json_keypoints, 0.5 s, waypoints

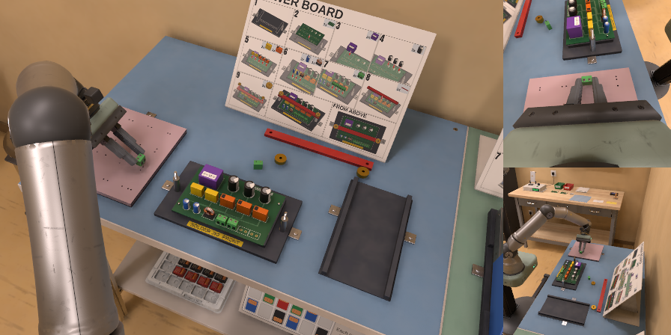R 493 245 34, 4 -76 -65, -100 -1 -5, 19. Base. Camera -12 -209 760, 61 22 -76, 40 -91 6
{"arm": {"points": [487.4, 336.4, 111.4, 511.9, 245.3, 34.8, 473.1, 244.7, 32.8]}, "base": [0.0, 0.0, 0.000]}

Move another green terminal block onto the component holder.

{"arm": {"points": [486.3, 338.3, 100.6, 499.6, 244.0, 26.9, 479.6, 243.4, 26.8]}, "base": [0.0, 0.2, 0.000]}
